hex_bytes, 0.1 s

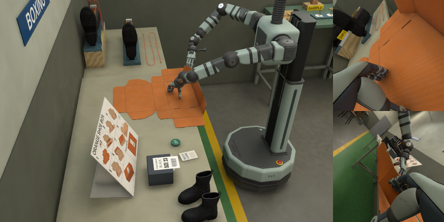R 157 1066 1989, -8 93 -35, -22 -36 -91, 81, tips 13 -11 103, 18 89 104, 3 90 105, -10 89 103. L 41 1096 1699, -3 100 1, 52 2 -86, 81, tips 14 6 103, 18 -90 104, 3 -89 106, -11 -90 102. Base. Camera 1890, -1 58 81, 100 1 0

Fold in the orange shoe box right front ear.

7B785D7F18777F982100080080080080080080080080080080080080080080080080080080000F800800800800800800800800800800800800800800800
